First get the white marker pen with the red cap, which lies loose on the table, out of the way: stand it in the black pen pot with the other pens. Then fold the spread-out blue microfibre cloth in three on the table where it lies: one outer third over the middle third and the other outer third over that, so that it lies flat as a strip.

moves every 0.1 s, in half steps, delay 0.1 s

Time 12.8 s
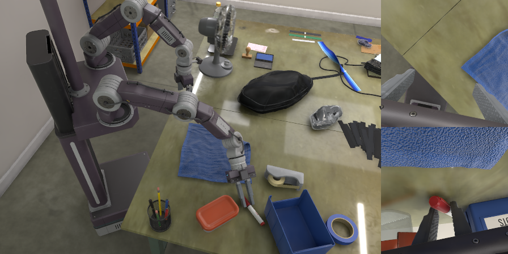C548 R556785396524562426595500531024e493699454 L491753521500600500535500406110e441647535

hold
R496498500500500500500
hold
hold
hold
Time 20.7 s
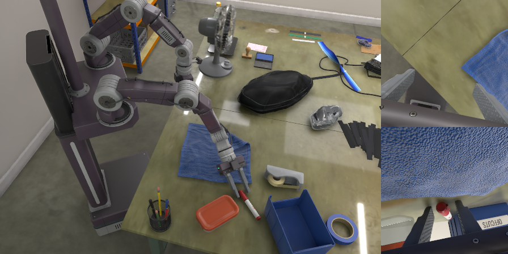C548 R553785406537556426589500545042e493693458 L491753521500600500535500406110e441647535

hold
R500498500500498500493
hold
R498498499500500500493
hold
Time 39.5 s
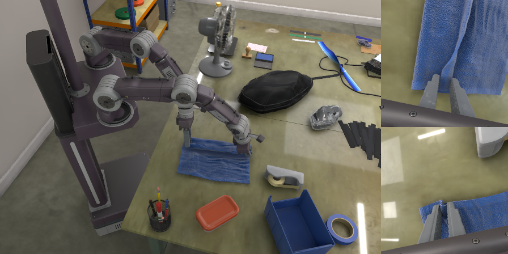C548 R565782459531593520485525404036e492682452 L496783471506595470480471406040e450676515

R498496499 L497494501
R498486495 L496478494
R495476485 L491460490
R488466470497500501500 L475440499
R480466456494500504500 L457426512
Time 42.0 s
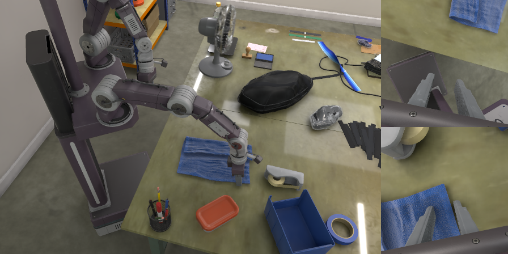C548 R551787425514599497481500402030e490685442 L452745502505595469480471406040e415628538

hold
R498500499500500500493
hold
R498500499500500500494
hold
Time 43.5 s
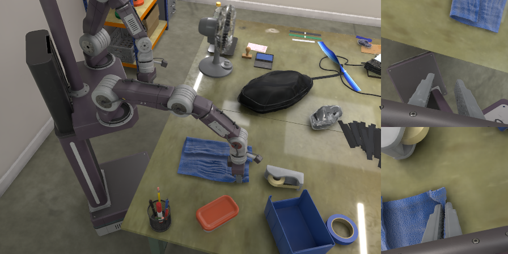C548 R552785425514599497481500402006e490683442 L452745502505595469480471406040e415628538

R501440532497500501500
R503438548
R505446562
R506458569499500502500
R506472575
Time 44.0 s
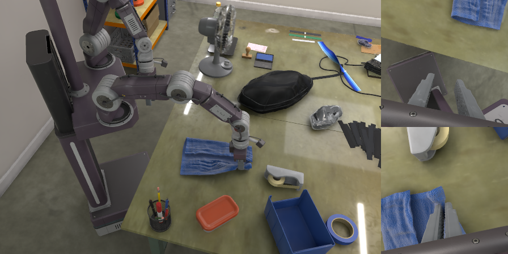C548 R553771436513599496481498402006e489672451 L452745502505595469480471406040e415628538

R509484578498500499500
R509496580
R509510580500500500500
R508524576499500502500
R507538560
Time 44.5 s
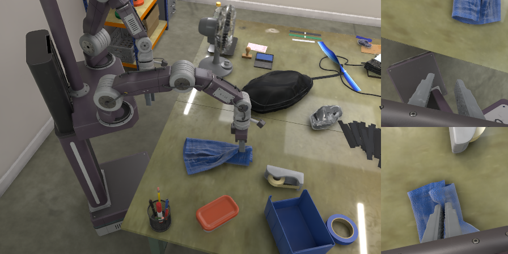C548 R556770457513599494481496402006e491675463 L452745502505595469480471406040e415628538

R504546546
R500540528501500498500
R500528513
R499514504498500499500
hold
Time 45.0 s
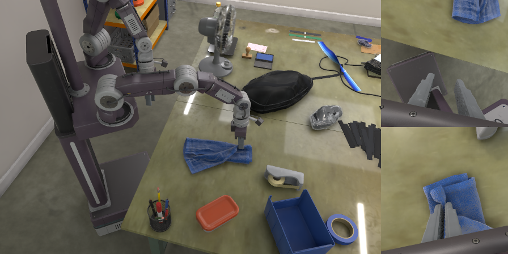C548 R557780465512599493480496402006e492683466 L452745502505595469480471406040e415628538

R497498501
hold
R497498501500500500534
hold
hold
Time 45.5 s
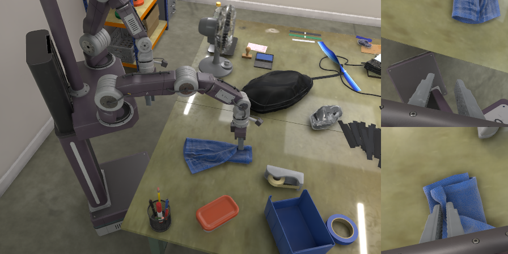C548 R557781466512599493481495402039e493684467 L452745502505595469480471406040e415628538

hold
R499494502
R499476508
R494458511
R468450499501500503500
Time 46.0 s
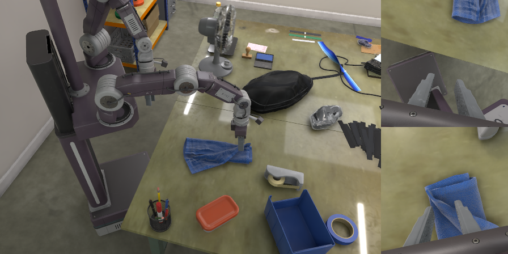C548 R557777467512599493480495402040e492680467 L452745502505595469480471406040e415628538

R441454480503500503500
R418470461504500506500
R406490448504500506500
R403500440504500508500
R403500440502500507500
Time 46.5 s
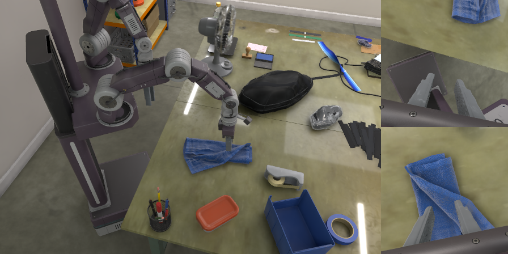C548 R539771458509599496481497402040e486662462 L452745502505595469480471406040e415628538

R404500443502500507500
R402500442502502507500
R403500440504502508500
R406504444504500508500
R418522450502500507500
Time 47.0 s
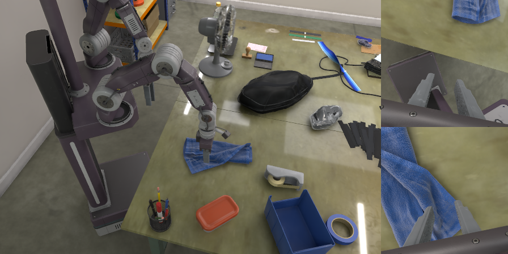C548 R512772441503600499481500402040e477649449 L452745502505595469480471407040e415628538

R434540460502500507500
R460546476
R484540492
R496524500
R497506501
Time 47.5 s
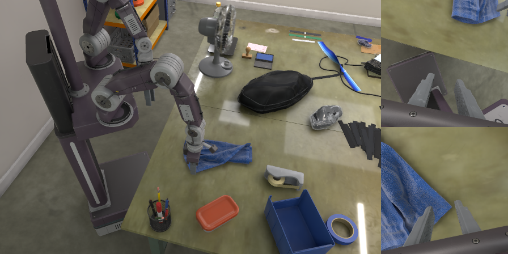C548 R502782435500600500481500402040e479654443 L452745502505595469480471406040e415628538

hold
hold
R498512499
R498526499
R498528499
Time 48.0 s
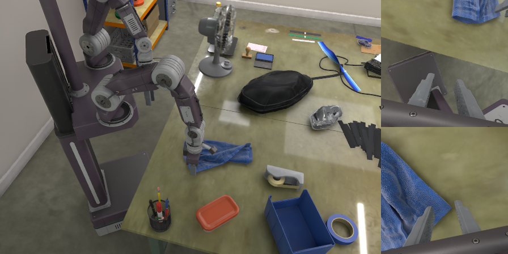C548 R502784435500600500481500402040e480657442 L452745502505595469480471406040e415628538

R498520499
R498510499
hold
hold
hold
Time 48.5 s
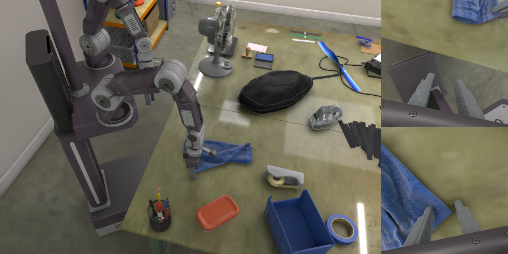C548 R502787435500600500481500402040e481659442 L452745502506595469480471406040e415628538

R497502501500500500493
hold
R498502499497500501493
hold
R497502501500500500493
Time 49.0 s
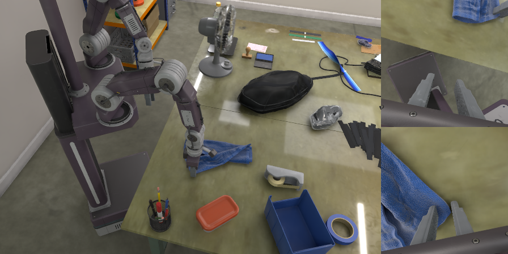C548 R502787435500600500481500402027e481659442 L452745502505595469480471406040e415628538

hold
R498502499500500500493
hold
R498502499498500499495
hold
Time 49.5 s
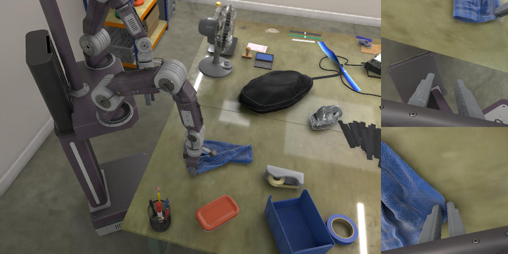C548 R502787435501600501481501402007e481659442 L452745502505595469480471406040e415628538

R497502501499500502497
hold
hold
hold
R497502501498500499497
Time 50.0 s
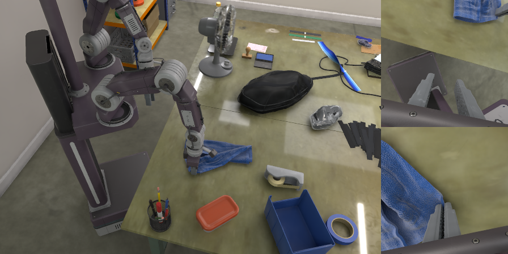C548 R502787435500600500481500402004e481659442 L452745502505595469480471406040e415628538

hold
R497490501497500501500
R497476503493500502500
R494456515489500502500
R493440530484500503500
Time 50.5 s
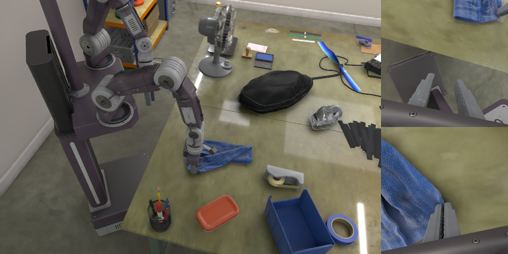C548 R502782436499600496481496402003e480655446 L452745502505595470480471406040e415628538

R490438543482500502500
R488444555482502502500
R486456565483502504500
R484468571483500504500
R484482577484500503500
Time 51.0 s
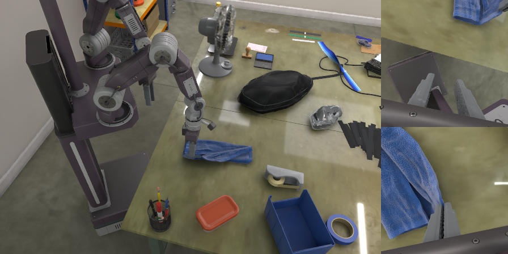C548 R499769451497598479481479404003e474645464 L452745502505595470480471406040e415628538

R483494579484502503500
R483508579483502504500
R485520575483500504500
R487534563482500502500
R488544549482500502500
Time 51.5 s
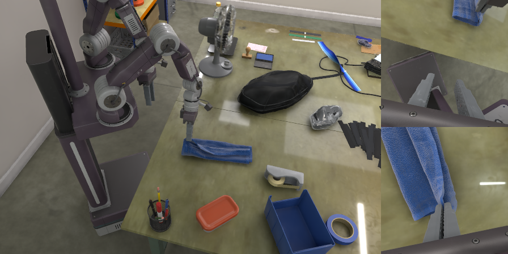C548 R496772471495593463482463409003e475651485 L452745502505595470480471406040e415628538

R493542531486500503500
R496534516490500503500
R496520505496500500500
R497506501498500499500
hold
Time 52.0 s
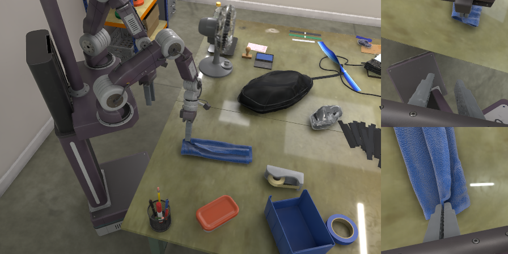C548 R495780475493589455482455413003e477661493 L452745502505595469480471406040e415628538

hold
R498498499500500500539
hold
hold
hold
hold
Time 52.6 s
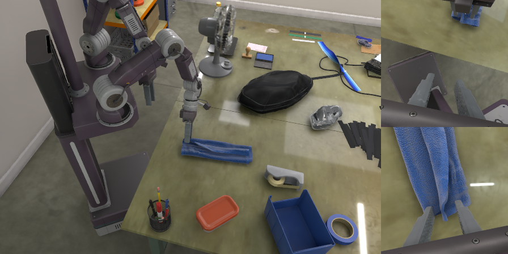C548 R495780475493589455482455413042e477661493 L452745502505595469480471406040e415628538

hold
hold
R502484505500498500500
R507466511500496500500
R515460510504488501500
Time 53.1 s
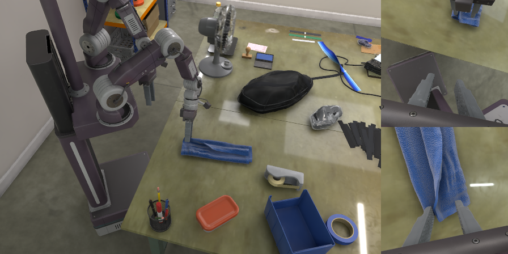C548 R496777476493589455484455412042e476658493 L452745502505595469480471406040e415628538

R525464501507476505500
R533472493508470507500
R535482487508466507500
R534490483508466507500
R532496482509466505500
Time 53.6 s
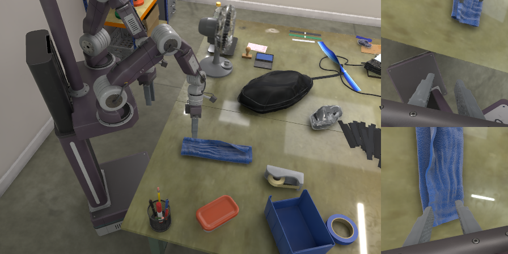C548 R504770474499592461511462408042e475653487 L452745502505595469480471406040e415628538

R532496482509466505500
R532494482509464505500
R532494482509464505500
R532496482508466507500
R532494484508466507500
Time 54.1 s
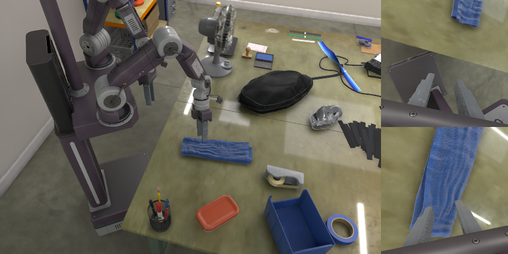C548 R514770469504595470542471414042e477651479 L452745502505595469480471406040e415628538

R532494484509466505500
R532494484509466505500
R532494482509466505500
R530496481509464505500
R530496483509464505500
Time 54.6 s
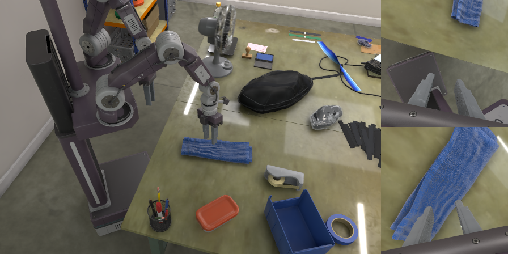C548 R522769465507598479566480428042e479652473 L452745502505595469480471406040e415628538

R530494483508466507500
R530494483508466507500
R530494483509464505500
R530494483509464505500
R530494483509466505500
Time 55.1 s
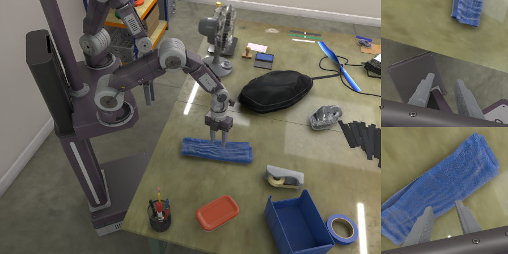C548 R531768460505599491588491454042e482655464 L452745502505595469480471406040e415628538

R530496483509466505500
R528500483508466507500
R527504484508468507500
R522514487507476505500
R514522490504484501500
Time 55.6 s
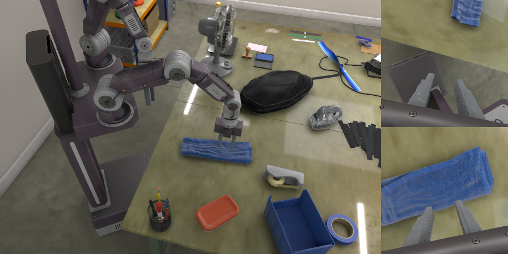C548 R539769455500600499598500481042e487664458 L452745502505595469480471406040e415628538

R507516494
hold
R499498502
hold
R497498501500500500518
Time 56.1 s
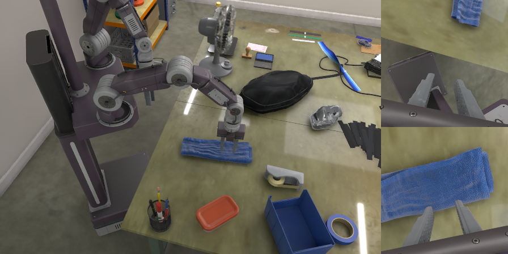C548 R540772455500600500599500484042e488666458 L452745502505595469480471406040e415628538

R491488501
R484472503
R473454503
R464440504
R461436502
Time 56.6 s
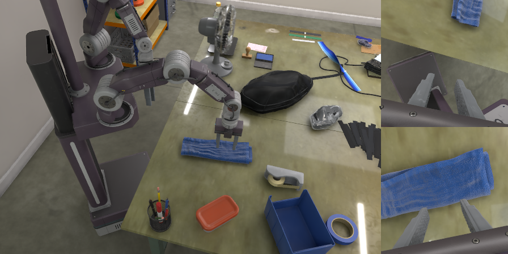C548 R535763455500600500599500484060e483657458 L452745502505595469480471406040e415628538

R463436503
R470448501
R478464502
R487480501
hold
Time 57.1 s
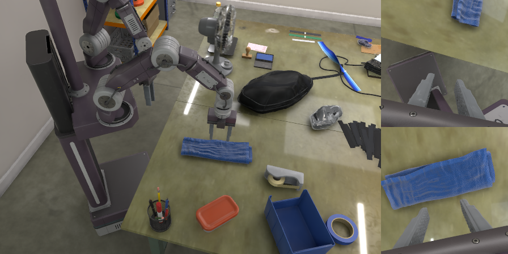C548 R529752455500600500599500484060e476647458 L452745502505595469480471406040e415628538

hold
hold
hold
hold
hold
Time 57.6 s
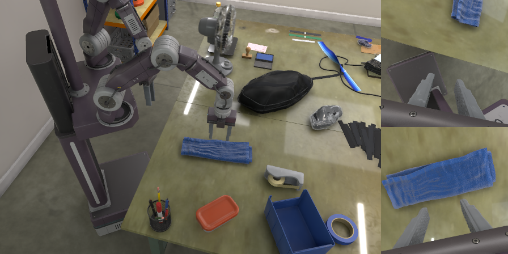C548 R529752455500600500599500484060e476647458 L452745502505595469480471406040e415628538

hold
hold
hold
hold
hold
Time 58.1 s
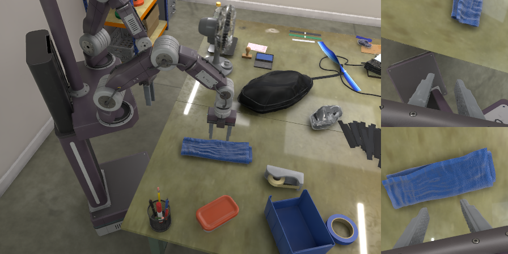C548 R529752455500600500599500484060e476647458 L452745502505595469480471406040e415628538

done
